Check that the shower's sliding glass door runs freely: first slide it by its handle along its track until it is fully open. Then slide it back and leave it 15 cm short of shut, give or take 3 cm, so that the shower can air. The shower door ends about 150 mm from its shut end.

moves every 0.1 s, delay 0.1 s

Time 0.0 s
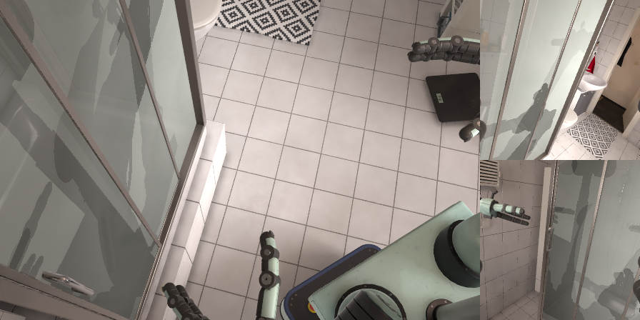C566 R595673365407511466465494594152t500408677i515590678m485590678e724669327 L493685285464514592584462538152t500592677i515409678m485409678e603689197

hold
L498501500499499500500t500496500i500504500m500504500
L495504499498498500500t500493500i500508500m500508500
L491507498497496500500t500490500i500510500m500510500
L488509497496494499500t500490500i500510500m500510500
L485510497495493499500t500491500i500510500m500510500
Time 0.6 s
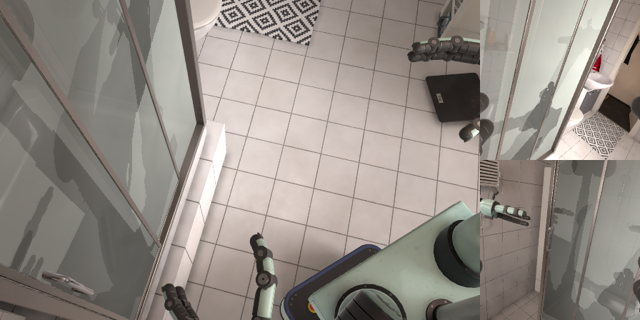C566 R595673365407511466465494594152t500408677i515590678m485590678e724669327 L491687285461517590582463543142t500583677i515419678m485419678e603688199

L483512498494493500500t500493500i500510500m500510500
L483513498493493500500t500494500i500511500m500511500
L482513496493492499500t500494500i500511500m500511500
L482513496493491499500t500493500i500511500m500511500
L483513497493491500500t500493500i500511500m500511500
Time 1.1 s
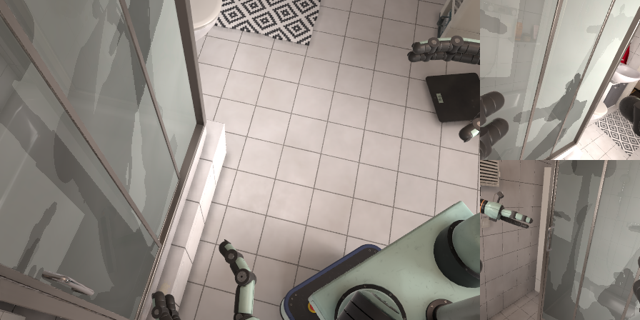C566 R595673365407511466465494594152t500408677i515590678m485590678e724669327 L481694283450528582575467557114t500572677i515435678m485435678e603681205

L483513497494492500500t500492500i500511500m500511500
L482513497494492499500t500492500i500511500m500511500
L482513497494492499500t500491500i500512500m500512500
L482513497493492499500t500491500i500512500m500512500
L483513497493492500500t500491500i500512500m500512500
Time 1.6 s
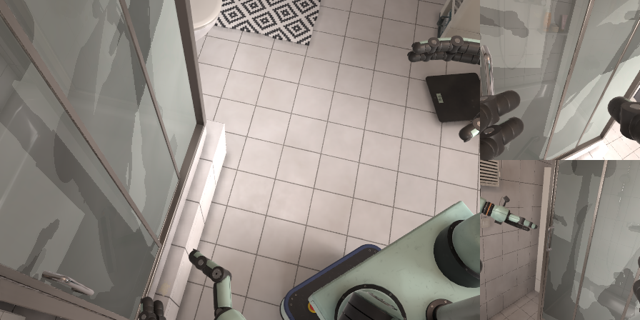C566 R595673365407511466465494594152t500408677i515590678m485590678e724669327 L471702281438538569565475572082t500558677i515454678m485454678e601672216

L482513497493492500500t500491500i500511500m500511500
L482513497494491500500t500491500i500505500m500505500
L482513497494491499500t500490500i500504500m500504500
L483513497494492499500t500489500
L482513497493492500500t500498500
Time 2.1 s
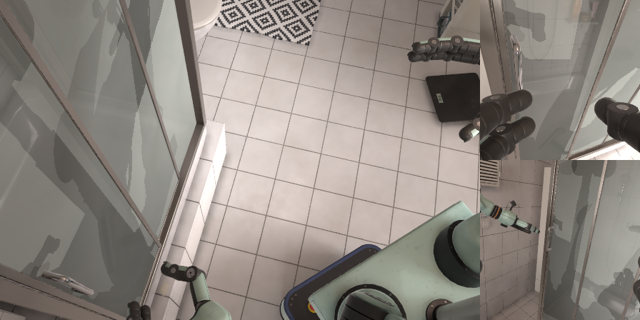C566 R595673365406511466465494594152t500408677i515590678m485590678e724669327 L461709279430546554553483583058t500544677i515463678m485463678e597665226

L482513497493492500500t500494499i500506499m500506499
L482513497493492500500t500497500i500501500m500501500
L482513498494492500500t500497499i500501499m500501499
L482513498494492500500t500497500i500498500m500498500
L483512497494492499500
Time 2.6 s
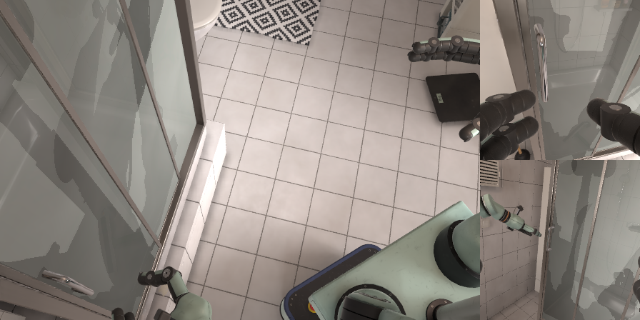C566 R595673365406511466465494594152t500408677i515590678m485590678e724669327 L452715277424551540542493590051t500539677i515466678m485466678e591659234

L486511498494493499500
L489508499496495500500
L492506499497496500500
hold
L498501499
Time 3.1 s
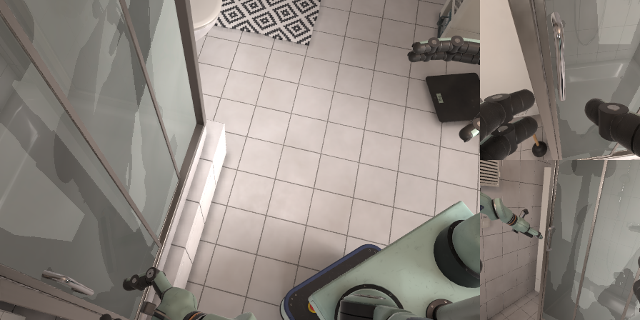C566 R595673365407511466465494594152t500408677i515590678m485590678e724669327 L446720276421555528533499594049t500537677i515465678m485465678e585655245

L500500500
hold
hold
L492506504t500498500i500502500m500502500
L482513508t500495500i500505500m500505500
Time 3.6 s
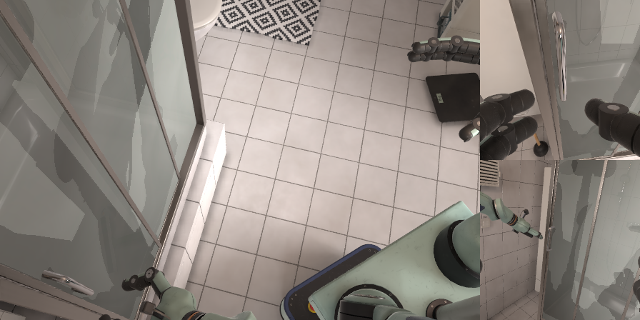C566 R595673365407511466465494594152t500408677i515590678m485590678e723669327 L446720276421555527533500595049t500537677i515465678m485465678e585655246

L471520511t500495500
L466523513500500501500t500495500i500505500m500505500
L467523514t500495500i500505500m500505500
L470522513t500495500i500505500m500505500
L475517511t500495500i500505500m500505500
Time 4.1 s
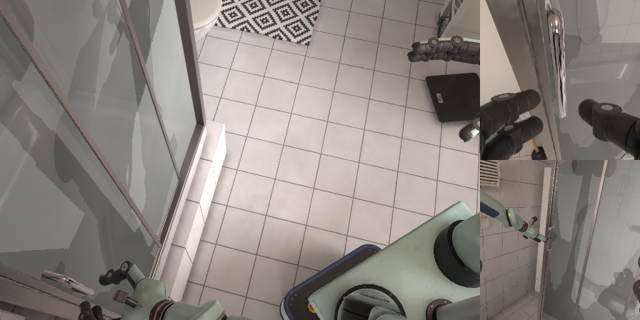C566 R595673365407511466465494594152t500408677i515590678m485590678e724669327 L430731283421555528533500594035t500530677i515472678m485472678e565654242

L480513509t500495500i500505500m500505500
L487509506t500495500i500504500m500504500
L491506503t500495500i500504500m500504500
L495503502t500495500i500504500m500504500
L498501501t500495500i500504500m500504500
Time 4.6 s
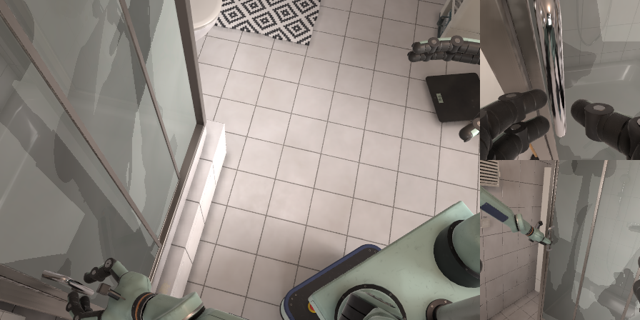C566 R595673365407511466465494594152t500408677i515590678m485590678e724669327 L422737286421554528533500594020t500521677i515479678m485479678e550656241

Lt500495500i500504500m500504500
L500500500t500495500i500504500m500504500
Lt500495500i500504500m500504500
Lt500498500i500505500m500505500
Lt500501500i500505500m500499500
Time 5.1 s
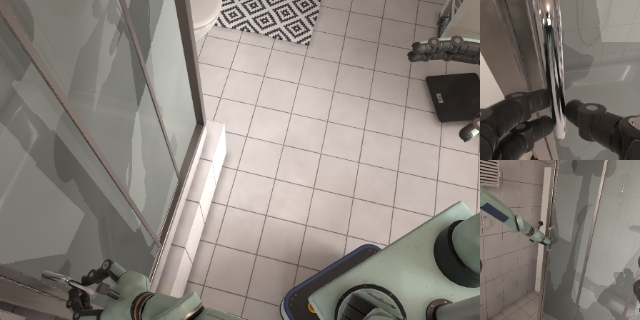C566 R595673365407511466465494594152t500408677i515590678m485590678e723669327 L422737286421554527533500595009t500516677i515485678m485483678e550656241

Li500505500m500499500
Lt500494498i500502499m500504499
Lt500485494i500507496m500511496
Lt500481492i500510495m500514495
Li500511495
L501500503m500514495
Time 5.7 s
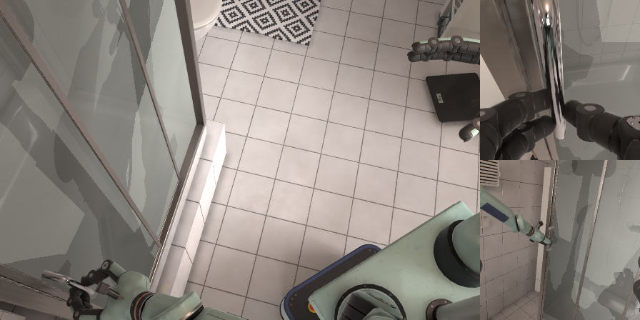C566 R595673365407511466465494594152t500408677i515590678m485590678e723669327 L422737286421554527533500595006t500514676i515487677m485484678e550656241

L503500509t500482492i500513495m500516494
L505500518t500480490i500514494m500517493
L508500529500500500500t500479489i500516493m500519492
L511500539
L513500546500499500500
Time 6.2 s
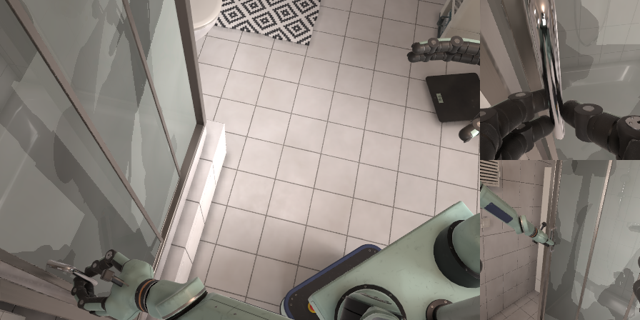C566 R595673365407511466465494594152t500408677i515590678m485590678e724669327 L424737296420554526532501595005t500512676i515487678m485483678e550655248

L516500556501500501500
L517499561
L518499564
L517499559
L516499556
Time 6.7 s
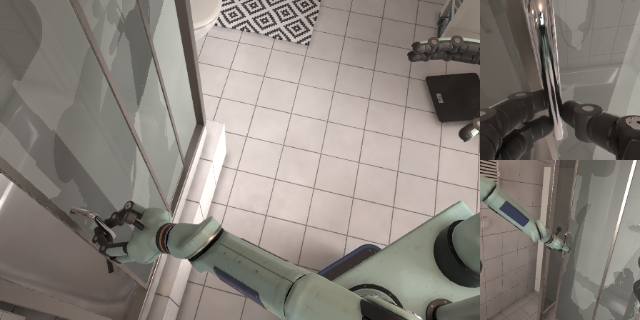C566 R595673366406511466466494594152t500408677i515590678m485590678e724669327 L431737321420554526531501595005t500512675i515487678m485482678e548654256

L516499556
L517499557
L518499558501501501500
L517499558
L517499557
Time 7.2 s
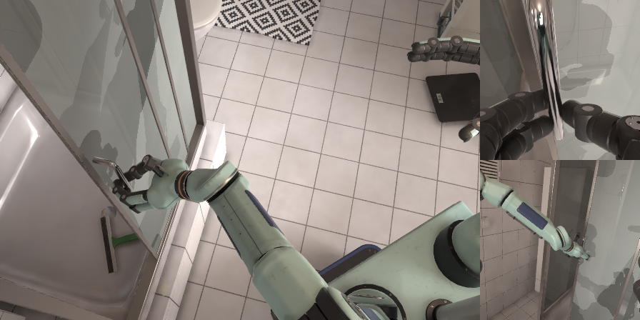C566 R595673365407511466465494594152t500408677i515590678m485590678e724669327 L438737348419553526531501595005t500511675i515486678m485482678e531659259

L518499557
L518499557
L518499557
L518499557
L518499557
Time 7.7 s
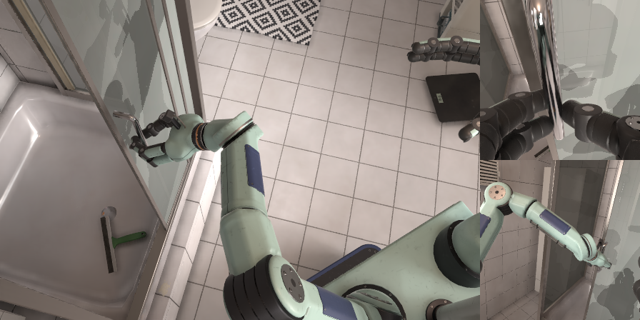C566 R595673365406511466465494594152t500408677i515590678m485590678e724669327 L446737379419554526531501595005t500511675i515487678m485482678e508672277

L518499557502501501500
L518499553
L516499544
L513499534501500501500
L510499523
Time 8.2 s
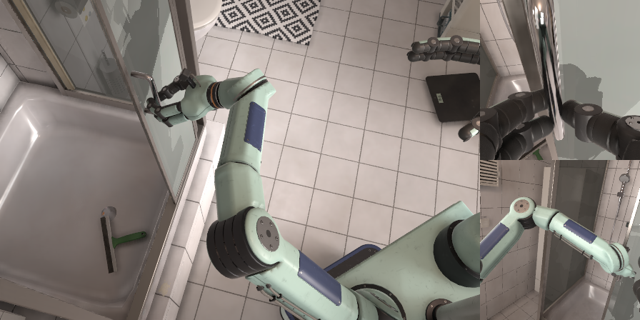C566 R595673366406511466466494594152t500408677i515590678m485590678e724669327 L452737402419553526531501595005t500512675i515487678m485482678e503680295

L508499514501500501500
L505499507
hold
L504499501
hold
hold
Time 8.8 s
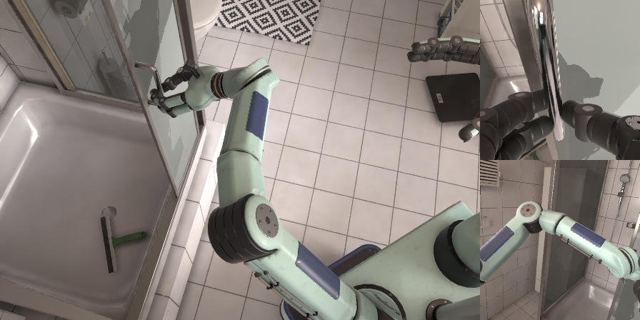C566 R595673365407511466465494594152t500408677i515590678m485590678e723669327 L453737406419552525530501595005t500512675i515487678m485482678e503683302

L505499503
L505499505
L506499507
L506499508
L506499508
L505499507
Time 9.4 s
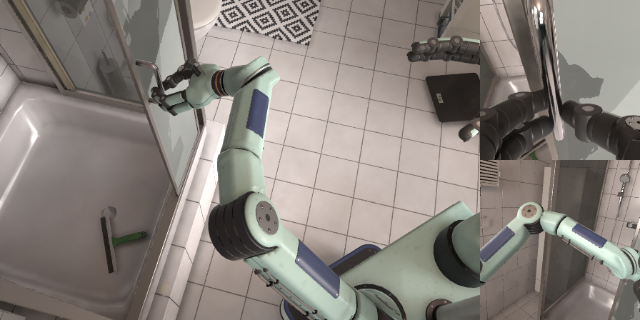C566 R595673365407511466465494594152t500408677i515590678m485590678e723669327 L453737408419552525530501595005t500512675i515486678m485482678e503683304

L505499507
L506499507
L506499507
L506499507
L506499507
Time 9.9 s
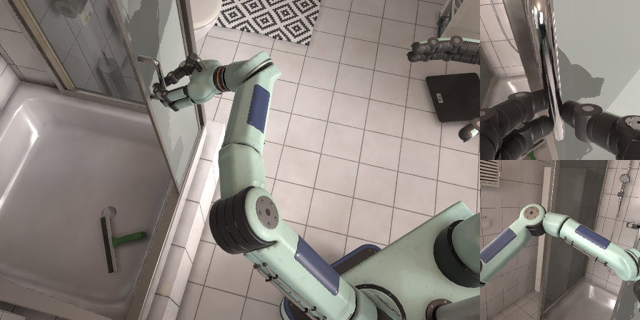C566 R595673365407511466465494594152t500408677i515590678m485590678e724669327 L454737411419552525530501595005t500512675i515487678m485482678e504684307

L506499508
L506499508
L506499509
L500500501500500500500
L501500500
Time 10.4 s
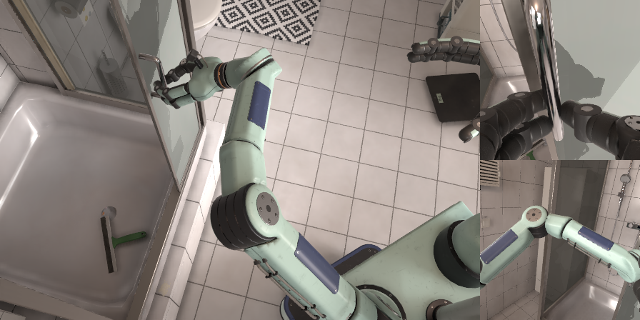C566 R595673365407511466465494594152t500408677i515590678m485590678e723669327 L455737413419552525530501595005t500510675i515486678m485481678e504686309

L501500501
L501500501
hold
L502500502
hold
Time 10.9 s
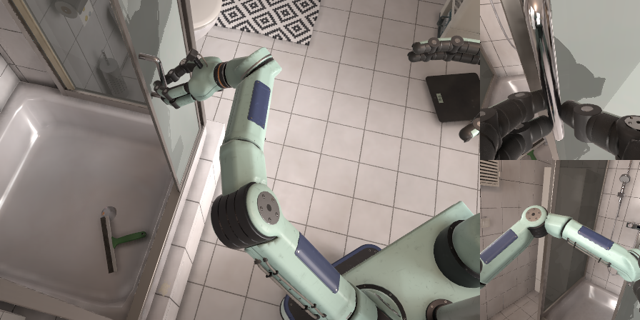C566 R595673365407511466465494594152t500408677i515590678m485590678e724669327 L454738413419553524530502595005t500511675i515486678m485481678e504685309

L500500496
L498500488
L495500476
L492500464
L488500452500500500500e500481456
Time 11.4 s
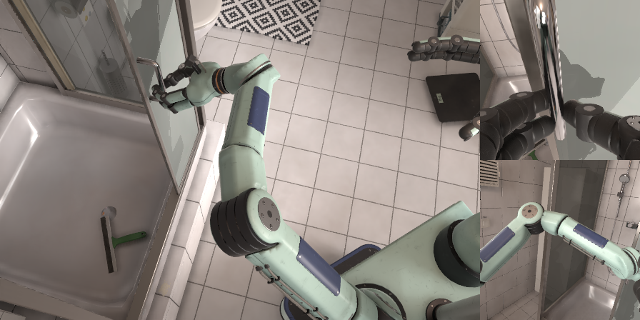C566 R595673366407511466465494594152t500408677i515590678m485590678e723669327 L453738405419552525530501595005t500513676i515488678m485484678e504681301

L486500444e504479449
L486500440500500500500e511477447
L486500440
L486500442500500499500
L486500443
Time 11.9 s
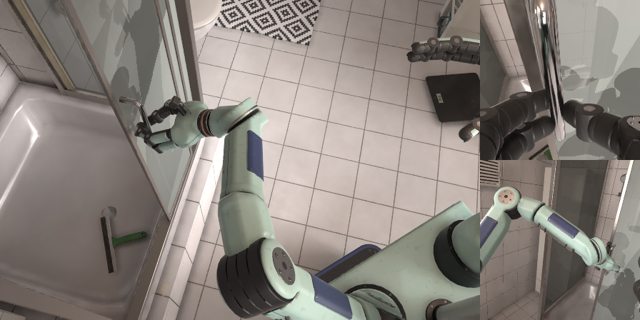C566 R595673365407511466465494593152t500408677i515590678m485590678e723669327 L446738379419553526531501595005t500513676i515488678m485484678e508672280

L486500442500500500500
L486500441
L486500440501500500500
L486500441
L486500440
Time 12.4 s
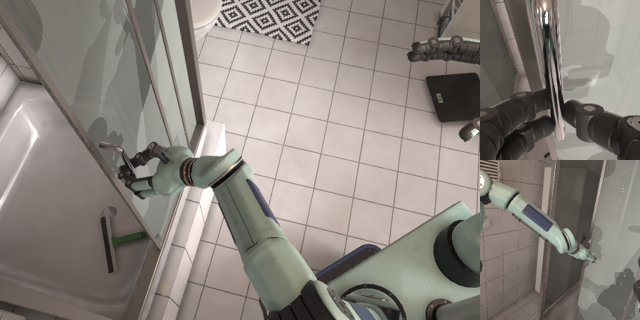C566 R595673365407511466465494594152t500408677i515590678m485590678e723669327 L438737351420553528533500595005t500513676i515488678m485484678e526661262

L486500441500500499500
L487500447
L490500457
L494500471
L497500482
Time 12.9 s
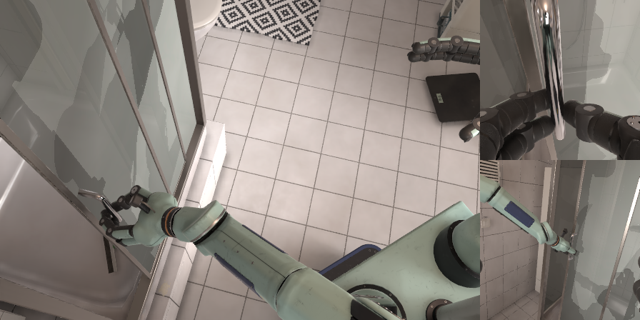C566 R595673365407511466465494594152t500408677i515590678m485590678e723669327 L431737325420553528533500594005t500513676i515488678m485483678e545655255

L499500491
L500500495
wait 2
Lt500485493i500509496m500512496
L502499498t500497499i500502499m500503499
Lt500501500i500499500m500499500
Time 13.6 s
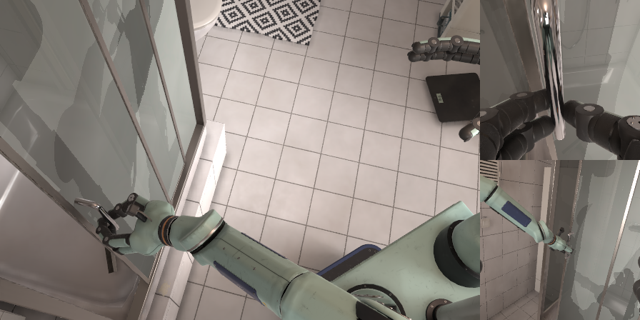C566 R595673365407511466465494594152t500408677i515590678m485590678e724669327 L431737323420554528533500594005t500513676i515488678m485483678e546655255

L502499498
L503499499t500500499i500499500m500499500
L503498499t500500499m500499500
L504497499t500502499i500497499m500496500
L506496498t500508500i500492499m500493500
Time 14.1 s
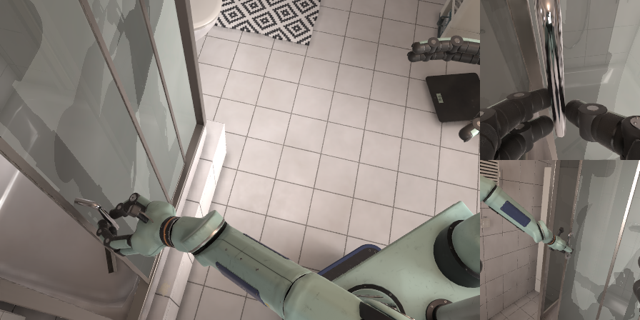C566 R595673365407511466465494594152t500408677i515590678m485590678e723669327 L432737322420553528533499595011t500516676i515484679m485482678e547654255

L511493496t500513500i500487499m500490500
L516488494t500513501i500485499m500488500e527494503
L524483492t500512500i500487500m500488500
L530480490t500511500i500489500m500488500
L530481490t500511500i500490501m500488500
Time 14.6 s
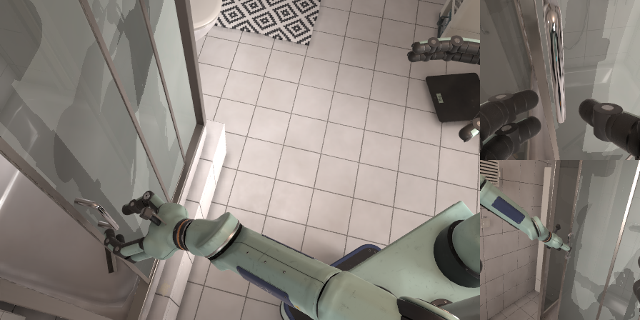C566 R595673365407511466465494594152t500408677i515590678m485590678e723669327 L440731319420553528533499595043t500533676i515468677m485467678e558652256

L525483491t500511500i500490500m500488500e542500502
L522485492t500511500i500489500m500488500
L522486492t500511500i500489500m500489500e524505478
L524485491m500493500e523507473
L524485492m500497500
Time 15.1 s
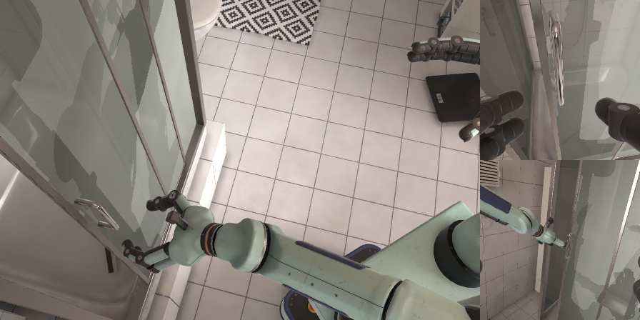C566 R595673365407511466465494594152t500408677i515590678m485590678e723669327 L455721314420553528533499595078t500550676i515451678m485449678e582653250

L519488494m500501500
L512492496m500501500
hold
L501499500
hold
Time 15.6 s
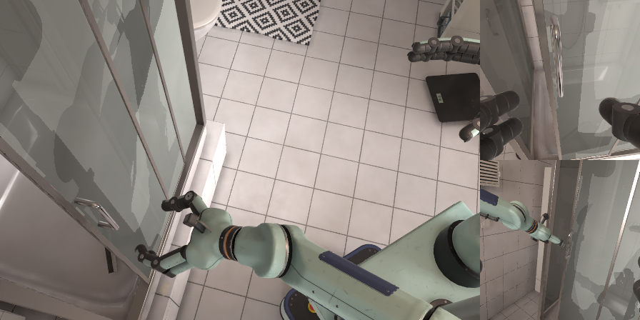C566 R595673365407511466465494594152t500408677i515590678m485590678e723669327 L461717312420553528533499595080t500552676i515450678m485449678e586656243

hold
hold
hold
hold
hold
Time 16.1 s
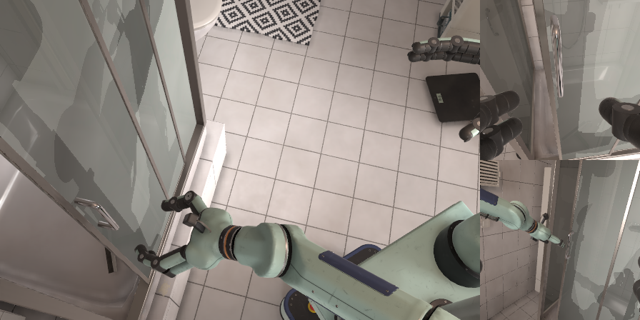C566 R595673365407511466465494594152t500408677i515590678m485590678e723669327 L461717312420553528533499595080t500552676i515450678m485449678e586656243

hold
hold
hold
hold
hold
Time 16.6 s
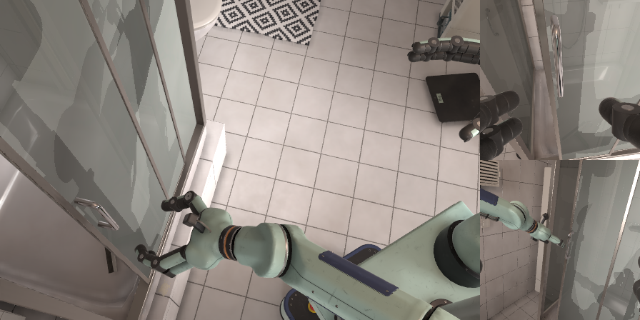C566 R595673365407511466465494594152t500408677i515590678m485590678e723669327 L461717312420553528533499595080t500552676i515450678m485449678e586656243

done
